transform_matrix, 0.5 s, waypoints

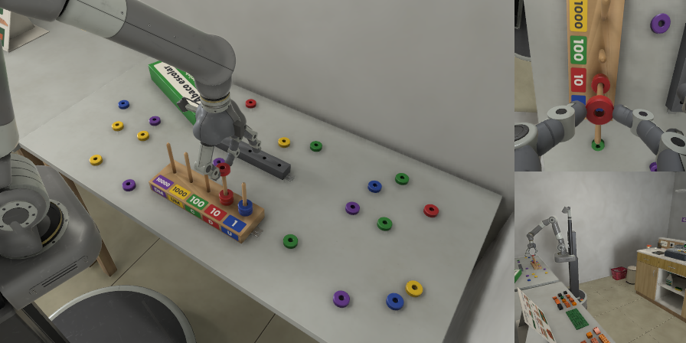R 463 -106 166, -1 0 -100, 97 26 -1, 29, tips 0 -28 175, 30 95 176, 0 24 177, -30 94 177. Base. Camera 94 -692 880, 43 53 -73, 77 -64 -2
matrix: -0.257 0.966 -0.005 0.463 0.966 0.257 -0.001 -0.106 0.000 -0.005 -1.000 0.166; gripper: 0.029; thumb: 0.000 -0.028 0.175; index: 0.030 0.095 0.176; middle: 0.000 0.024 0.177; ring: -0.030 0.094 0.177
base: 0.000 0.000 0.000

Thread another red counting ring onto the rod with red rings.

matrix: -0.258 0.966 -0.003 0.464 0.966 0.258 -0.002 -0.106 -0.001 -0.003 -1.000 0.123; gripper: 0.014; thumb: 0.000 -0.011 0.169; index: 0.030 0.094 0.176; middle: 0.000 0.000 0.168
